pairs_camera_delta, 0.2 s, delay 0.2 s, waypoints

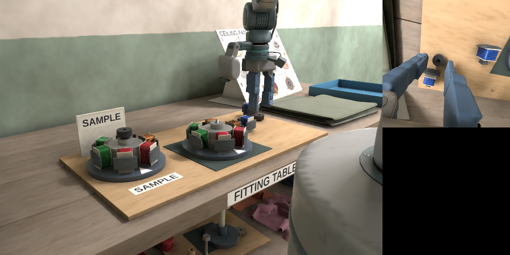R 186 -63 955, 1 96 29, -82 17 -55, 40. Camera 292, -1 -95 -31

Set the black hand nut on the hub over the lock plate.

position x=+1 y=+10 z=+4 rotation rx=+0.4 ry=+0.0 rz=-0.1
